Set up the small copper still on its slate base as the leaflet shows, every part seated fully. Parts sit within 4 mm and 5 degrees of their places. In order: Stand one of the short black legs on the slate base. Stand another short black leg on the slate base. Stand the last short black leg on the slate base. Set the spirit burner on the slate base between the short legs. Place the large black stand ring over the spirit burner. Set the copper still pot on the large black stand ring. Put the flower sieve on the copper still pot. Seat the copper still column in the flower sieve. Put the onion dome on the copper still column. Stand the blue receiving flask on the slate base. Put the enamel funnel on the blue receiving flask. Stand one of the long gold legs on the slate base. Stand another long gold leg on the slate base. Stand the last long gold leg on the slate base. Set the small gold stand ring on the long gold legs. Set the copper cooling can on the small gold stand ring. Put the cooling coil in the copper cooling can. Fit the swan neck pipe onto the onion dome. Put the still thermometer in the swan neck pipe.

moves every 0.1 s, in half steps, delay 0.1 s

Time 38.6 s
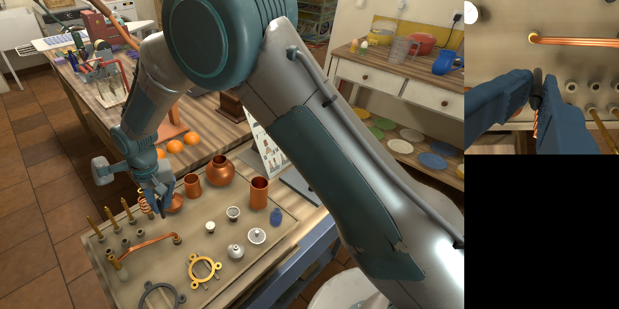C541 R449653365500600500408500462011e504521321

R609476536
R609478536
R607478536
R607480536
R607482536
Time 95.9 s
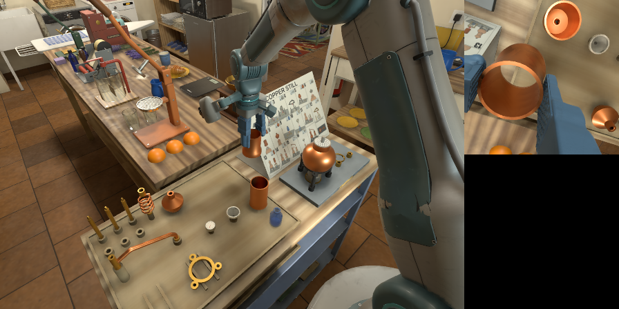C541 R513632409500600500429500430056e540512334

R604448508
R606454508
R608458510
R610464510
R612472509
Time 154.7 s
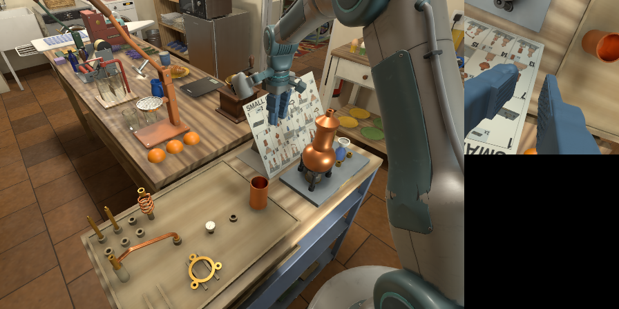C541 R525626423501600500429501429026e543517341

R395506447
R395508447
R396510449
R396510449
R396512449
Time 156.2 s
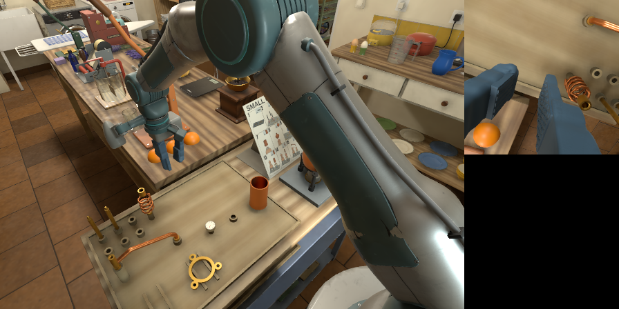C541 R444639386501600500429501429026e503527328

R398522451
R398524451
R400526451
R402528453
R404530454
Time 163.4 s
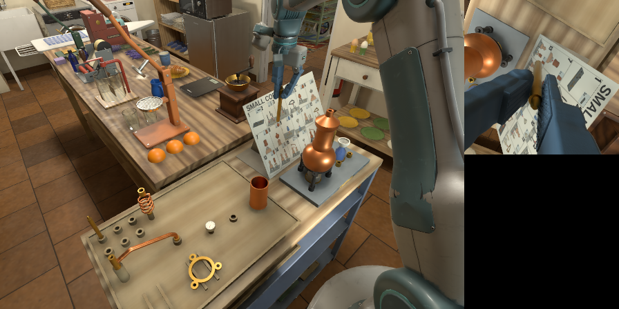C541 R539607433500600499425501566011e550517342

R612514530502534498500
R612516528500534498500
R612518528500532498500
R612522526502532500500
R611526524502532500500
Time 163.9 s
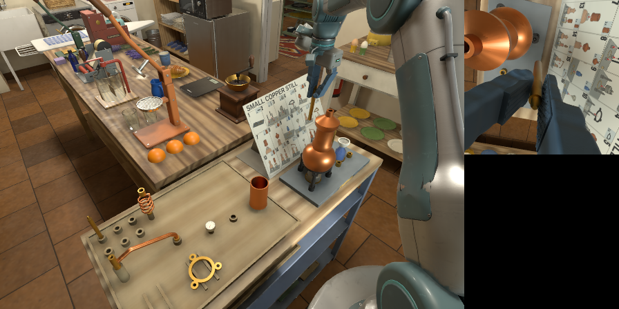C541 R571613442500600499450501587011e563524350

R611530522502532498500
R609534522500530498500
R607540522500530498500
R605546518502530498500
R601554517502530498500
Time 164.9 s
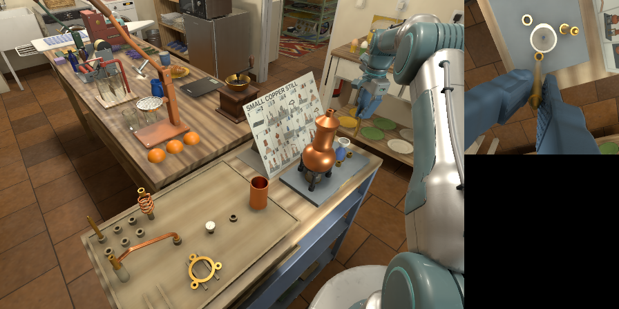C541 R615644451500600499491501600011e587553364

R506582497
R500560496
R498538496
R498516496
hold
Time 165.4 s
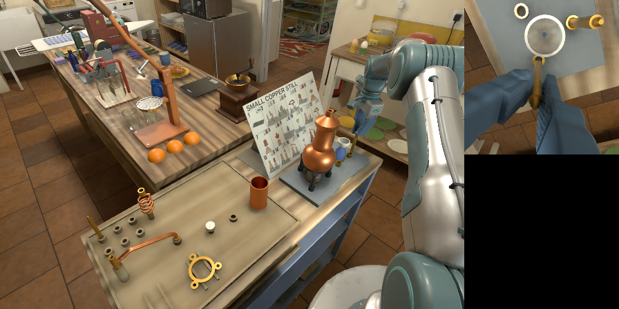C541 R615658451501600499492501600011e588560366

hold
hold
hold
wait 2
R497494494
hold
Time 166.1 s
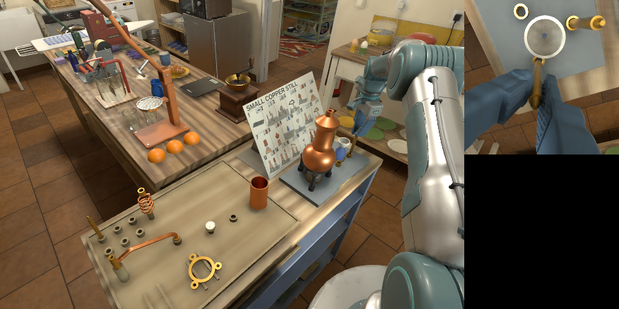C541 R615658451501600499491501600011e588560366

hold
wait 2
R500502496
R500508496
R500512496
R500514496
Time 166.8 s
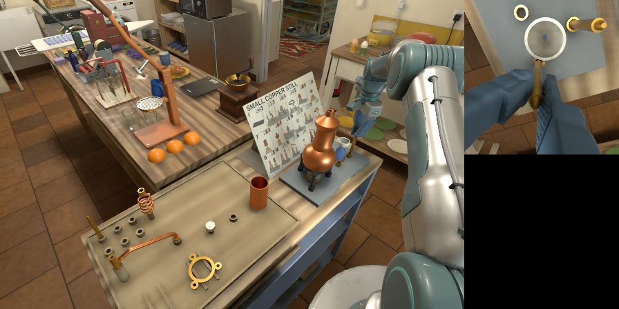C541 R615660451501600499491501600011e588560366

R500514496
R502514496
R502514496
R502512496
R500506496
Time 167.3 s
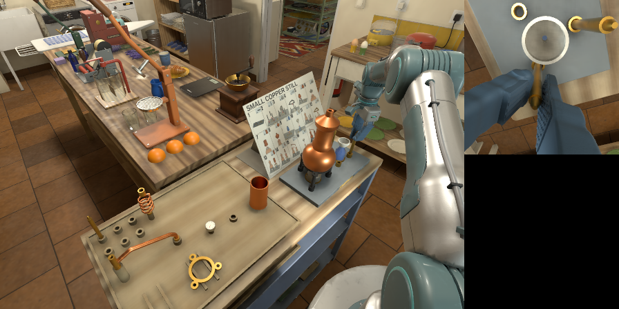C541 R615664451500600499491501600011e588563367

hold
hold
R500502496500500500515
hold
hold
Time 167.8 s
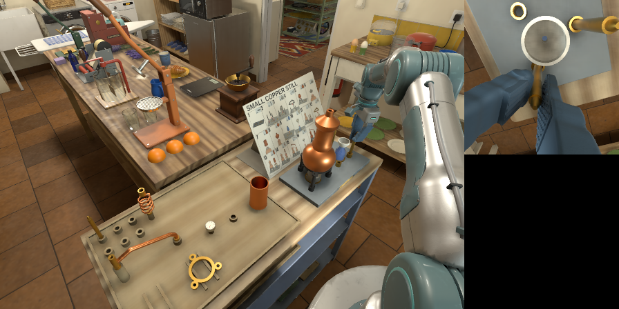C541 R615665451500600499492501600025e588563367

R500498496
hold
hold
R500494498
R500492500
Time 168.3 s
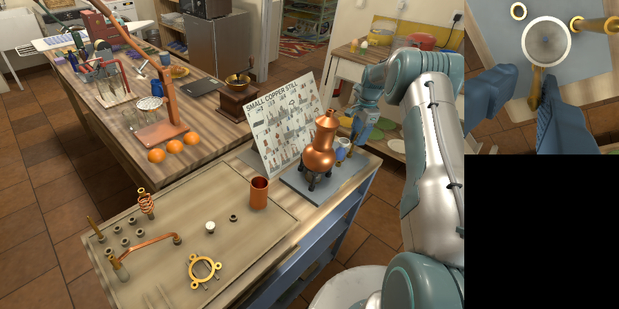C541 R615665451500600499492501600026e588563367

R500480500
R500462498
R500436498
R500412496
R498392496
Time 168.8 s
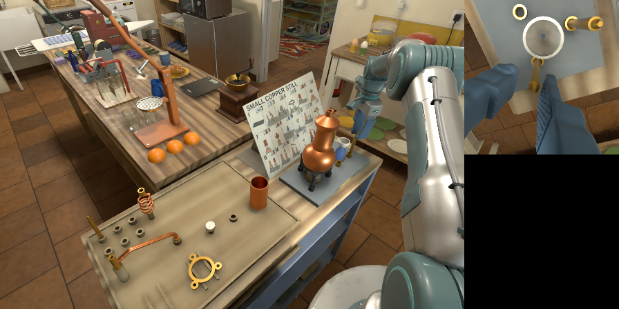C541 R615654451500600499492501600026e587558365

R493384495
R479386494500496500500
R459394495500492500500
R437406491500488500500
R418420487498484500500
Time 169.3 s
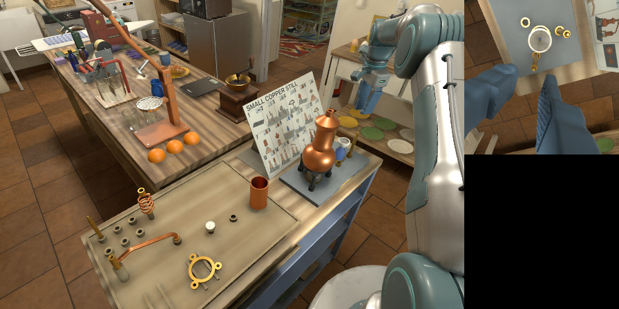C541 R607627451501600500487500599026e582543360

R406434485498480502500
R397448483500478502500
R393460480500478500500
R390466474500478500500
R388474472500478500500
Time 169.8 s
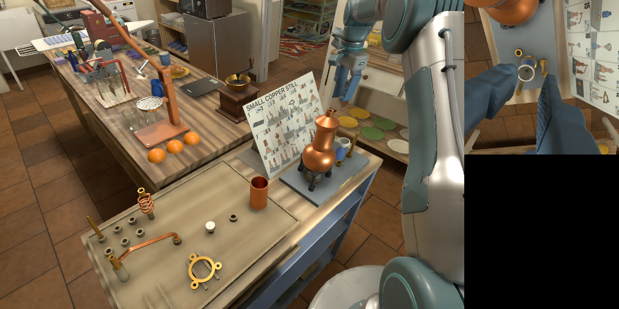C541 R581614447501600500469501595026e569530354

R390478470500476502500
R390484468498476502500
R391488466498476502500
R389492464500478500500
R389494460500478500500
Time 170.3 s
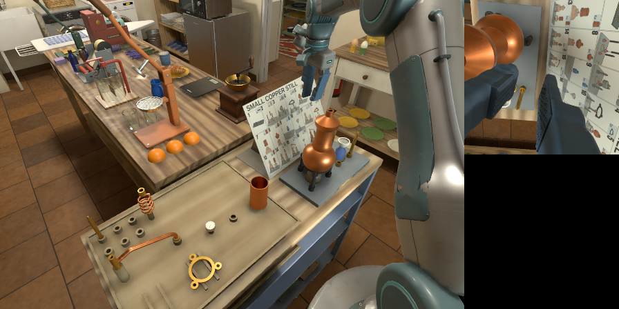C541 R553611440501600500450501586026e556522348

R391496458500476502500
R392500456500476502500
R394502454500476502500
R394504452498476500500
R394506452498476500500
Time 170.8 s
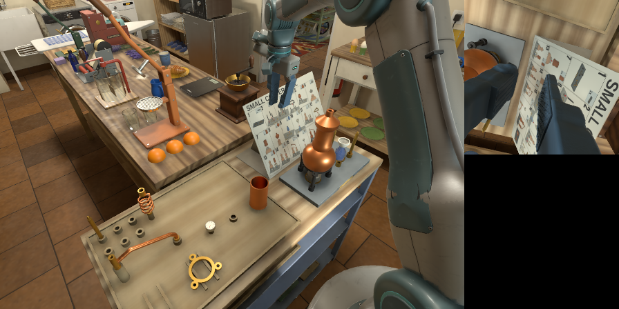C541 R525612429501600500432501574026e544517341

R394508452500476502500
R396510449500476502500
R397510447500476502500
R397512445500476502500
R399512445500478502500
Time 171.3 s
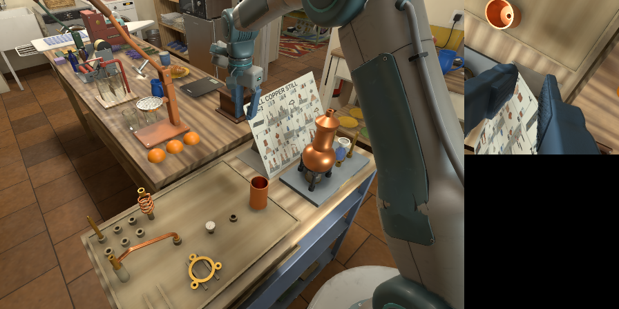C541 R498615417501600500418501557026e532515335

R399514445498478500500
R399516445498476500500
R399518443500476502500
R401518441500476502500
R403518441500478502500
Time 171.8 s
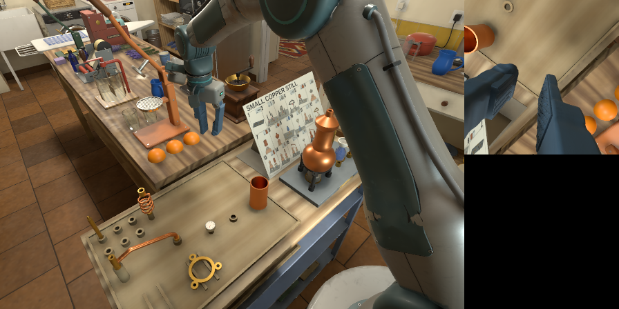C541 R472620404501600500408501539026e520517331

R401520443500478502500
R401522443500478502500
R403524443500476500500
R403524443500476500500
R403526443498476502500
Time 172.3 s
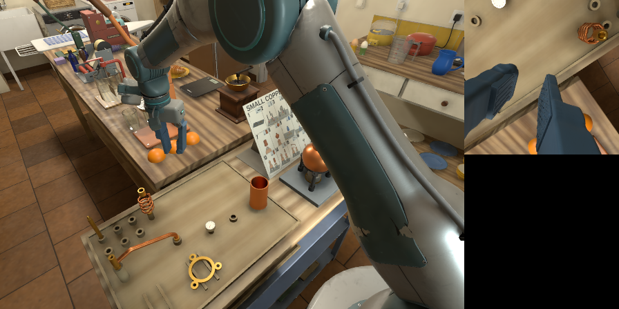C541 R447627390502600500402502520026e507523327

R403526443498478502500
R405528444500478502500
R405530444500478502500
R405532444500478502500
R405534446500478502500
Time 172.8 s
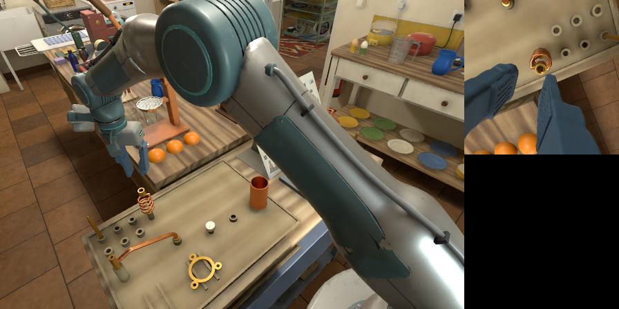C541 R422634376501600500400501500026e492534323

R407536446500478502500
R408540448500478502500
R410544450500478502500
R419546457498480502500
R434544465498484502500
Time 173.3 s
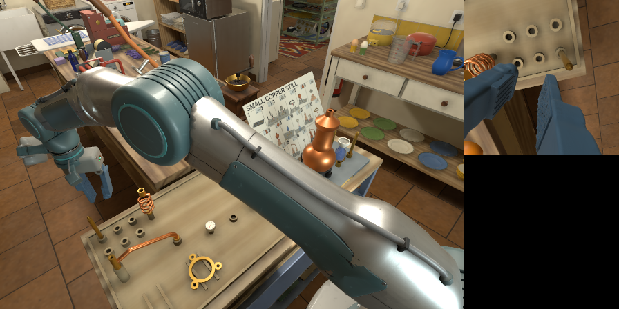C541 R398646363502600500402502480026e477553318

R453540477500488502500
R474532485
R491520493500496502500
hold
hold
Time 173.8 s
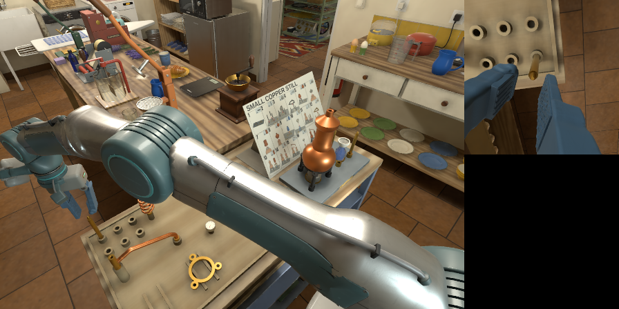C541 R390653360501600500403501474026e472564317

hold
R504498500
hold
R506498501
R508498503
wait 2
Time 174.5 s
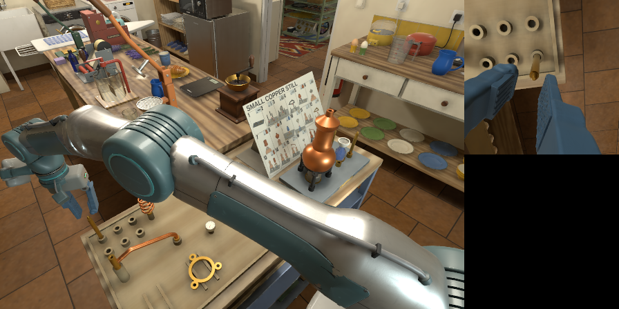C541 R391653360501600500403501474026e472563317

hold
R504514498
R504532498
R504550498
R504554500
R504546500
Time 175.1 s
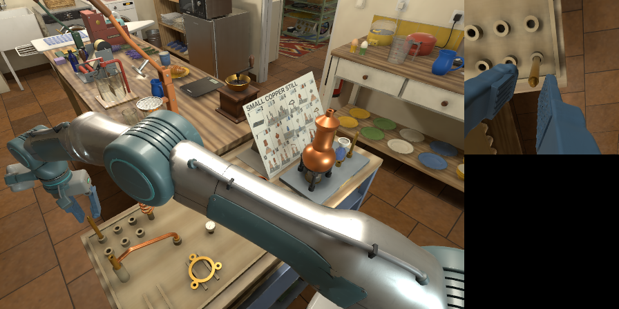C541 R391661360501600500403501474026e471568318

R506530499
R508512499
R510502501
hold
hold
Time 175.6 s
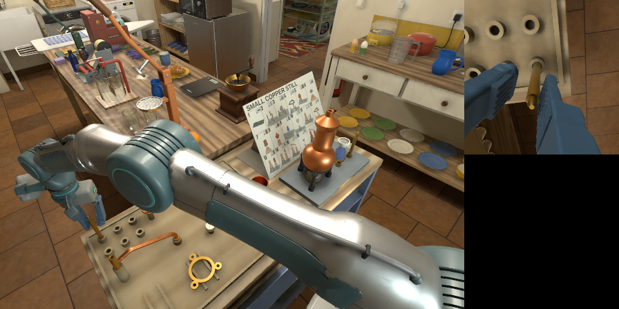C541 R391667360501600500403501474026e471570318

R504498500500500500474
hold
hold
hold
hold
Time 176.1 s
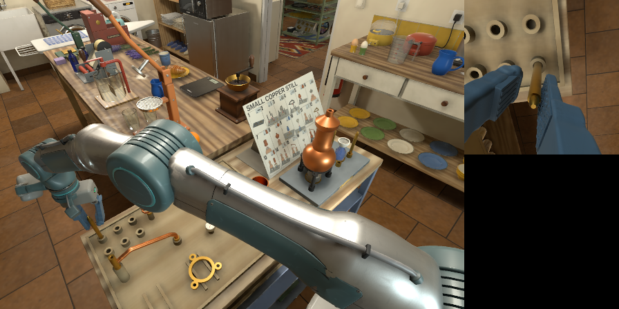C541 R391667360501600500403501474011e471570318

hold
R504494500
R504486500
R504476500
R504466500
R504460498
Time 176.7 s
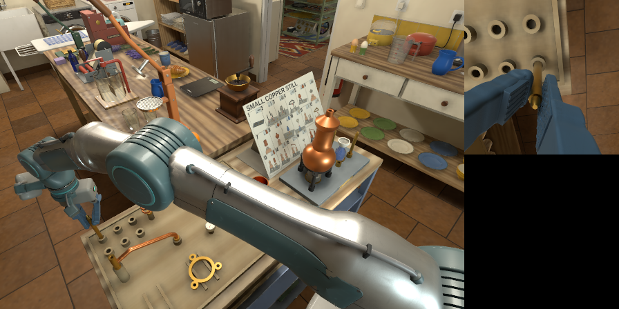C541 R391665360501600500403501474011e471568318

R504462498
R506470499
hold
R504492500
hold
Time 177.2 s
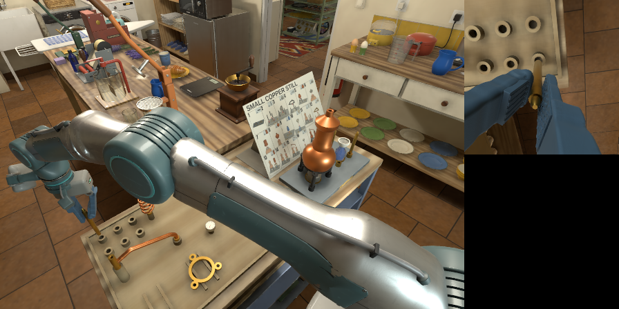C541 R392658360501600500403501474011e472565318

hold
R506476501
R513452507500502502500
R524424519500504502500
R540410534500504500500
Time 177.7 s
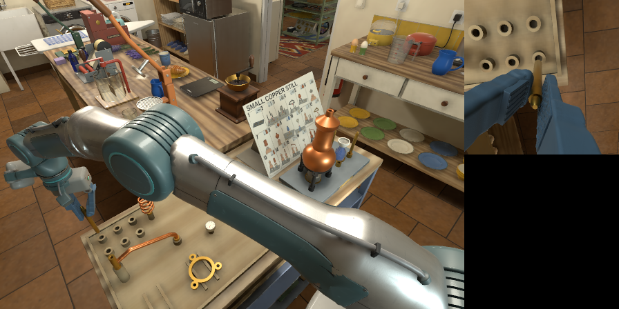C541 R392653361500600500403500475011e474558318

R554408548500506500500
R565416557498508498500
R573424562500510498500
R578432564500510498500
R582438565500510500500
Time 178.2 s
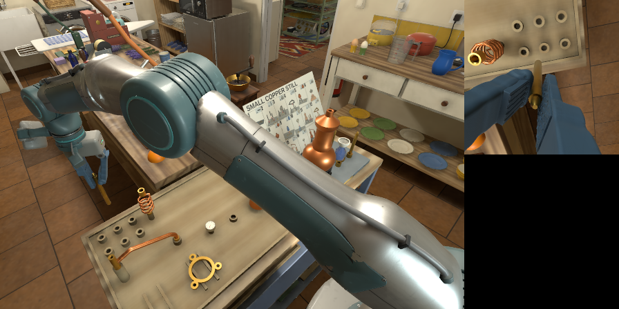C541 R407632374501600500402501482011e485543323

R586444567500510500500
R588448567500510500500
R590452564500510498500
R592454564500510498500
R596458562500512498500
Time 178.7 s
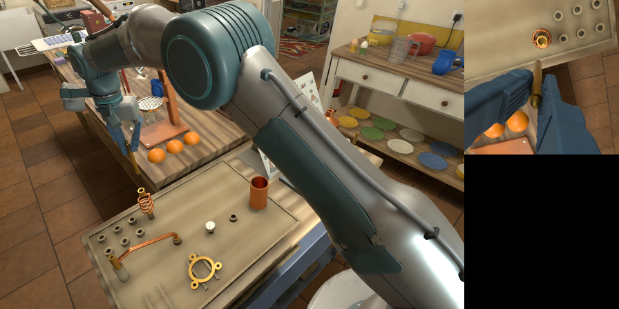C541 R429619391500600500400500490011e499532329

R597462559500512500500
R599464557502512500500
R601466557502510498500
R601468555500510498500
R603470553500512498500
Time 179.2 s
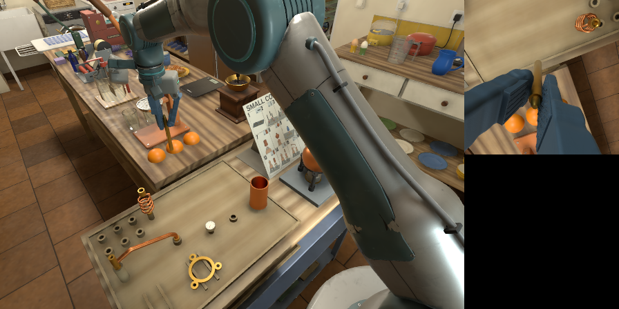C541 R453610407500600500400500500011e512525334

R604472549500512500500
R606474546502512500500
R608478544500512498500
R607480542500512498500
R609482540500512498500
